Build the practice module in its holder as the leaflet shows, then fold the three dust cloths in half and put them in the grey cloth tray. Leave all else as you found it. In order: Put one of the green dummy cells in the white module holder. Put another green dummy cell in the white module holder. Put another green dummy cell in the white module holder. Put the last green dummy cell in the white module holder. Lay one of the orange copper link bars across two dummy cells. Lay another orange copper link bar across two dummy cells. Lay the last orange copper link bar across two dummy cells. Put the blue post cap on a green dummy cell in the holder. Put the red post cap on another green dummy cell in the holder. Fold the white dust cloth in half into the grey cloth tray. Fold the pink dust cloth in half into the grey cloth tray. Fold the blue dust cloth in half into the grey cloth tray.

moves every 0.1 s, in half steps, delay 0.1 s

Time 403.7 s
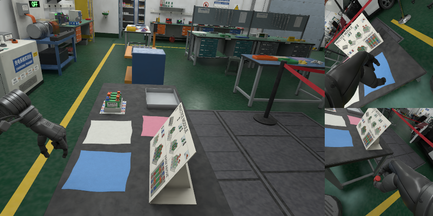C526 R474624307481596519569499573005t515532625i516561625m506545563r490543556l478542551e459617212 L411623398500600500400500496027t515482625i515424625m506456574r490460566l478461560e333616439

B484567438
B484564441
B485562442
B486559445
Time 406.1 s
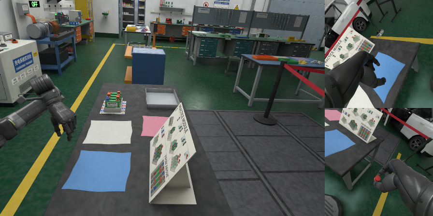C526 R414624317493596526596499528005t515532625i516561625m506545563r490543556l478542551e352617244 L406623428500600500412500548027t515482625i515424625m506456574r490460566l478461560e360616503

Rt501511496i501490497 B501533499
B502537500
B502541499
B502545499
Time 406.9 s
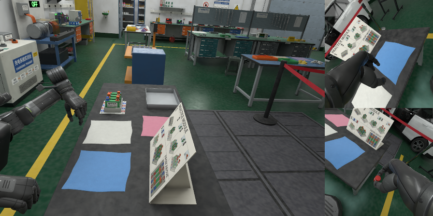C526 R414624350493596526596499527005t516533624i515561625m506545563r490543556l478542551e352617277 L407623461500600500412500548027t515482625i515424625m506456574r490460566l478461560e362616536

B503562499
B503565499
R498498501 B503569498
B503571498
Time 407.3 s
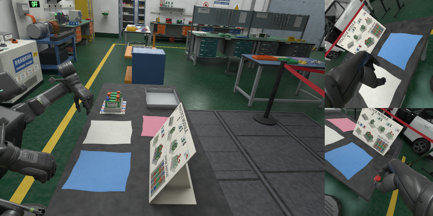C526 R415624375494596526596499527005t516533624i515561625m506545563r490543556l478542551e352617303 L408623486500600500413500548027t515482625i515424625m506456574r490460566l478461560e363616562

B503572499
B503573499
B503575499
B503577498
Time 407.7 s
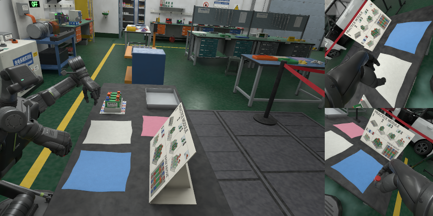C526 R415624405494596525596499526005t516533624i515561625m506545563r490543556l478542551e352617333 L408623516500600500413500549027t515482625i515424625m506456574r490460566l478461560e364616591

B503577499
B504579499
B504578499
B503578498
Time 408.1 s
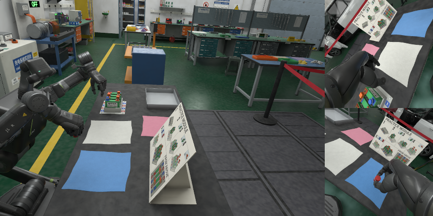C526 R416624437494596526597499526005t516533624i515561625m506545563r490543556l478542551e353617365 L409623548500600500413500549027t515482625i515424625m506456574r490460566l478461560e365616624

B503578498
B503578499
Rt500510497 B503577499
B503575499
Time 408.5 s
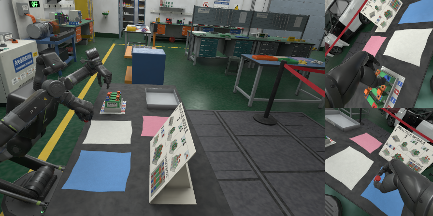C526 R416624470494596526597499526005t516533624i515561625m506545563r490543556l478542551e353617398 L411623581500600500413500550027t515482625i515424625m506456574r490460566l478461560e367616656

B504574498
B503572499
B503570499
B503568499
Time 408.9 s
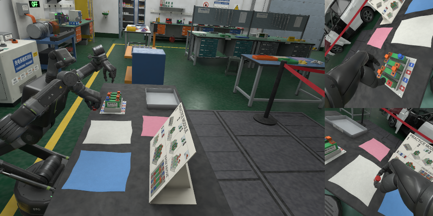C526 R417624500494597525597499525005t515533624i515561625m506545563r490543556l478542551e354617428 L412623611500600500413500550027t515482625i515424625m506456574r490460566l478461560e368616687

B503566498
B502564498
B502559499
B502556500
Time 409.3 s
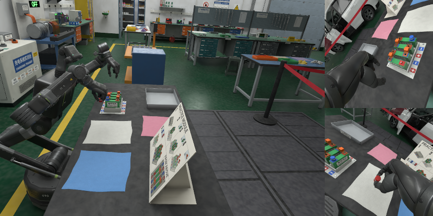C526 R418624528494597525597499525005t515533624i515561625m506545563r490543556l478542551e354617456 L414624639500600500414500550027t515482625i515424625m506456574r490460566l478461560e370616715

B503552499
B502549499
B502546499
B502542499
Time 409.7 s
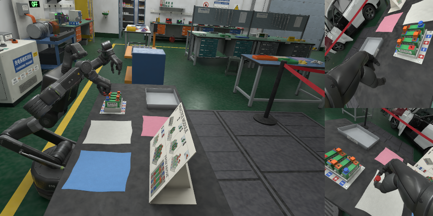C526 R419624550494597525597499525005t515533624i515561625m506545563r490543556l478542551e355617478 L415623661500600500414500550027t515482625i515424625m506456574r490460566l478461560e371616737

B502538499
B501533500
B501528500
B501523499
